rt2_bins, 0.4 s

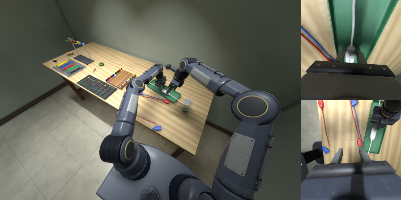R 529 149 236, 1 31 -95, 100 0 1, 51. L 692 255 36, 3 -26 -96, 96 -25 10, 34. Camera 41 37 738, 54 29 -79, 47 -88 0

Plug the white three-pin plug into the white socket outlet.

0 128 128 128 128 128 128 138 128 128 120 128 128 128 252
